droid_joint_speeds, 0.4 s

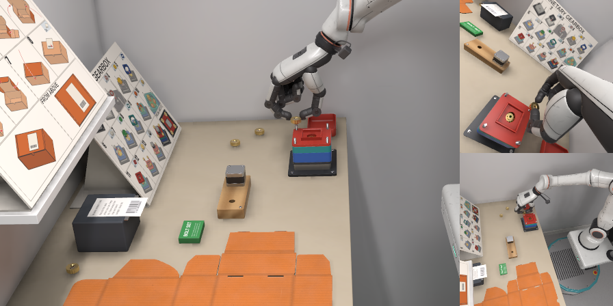R joints 44 5 117 33 43 -86, 511 -286 902, 2 0 -100, 100 -1 2, 7, tips 25 47 155, 25 86 156, 9 64 89, -14 60 80, -31 60 73. Torso joints 405. Base. Camera 423 1433 1677, 13 -89 -44, -99 -11 -9

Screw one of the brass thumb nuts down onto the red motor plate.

[0.01, 0.02, -0.02, -0.01, 0.04, 0.00, 1.00, 0.000, 0.000, 0.000, 0.000, 0.000, 0.000, 0.000, 0.000, 0.000, 0.000, 0.000, 0.000, 0.000, 0.000, 0.000, 0.000, 0.000, 0.000, 0.000]
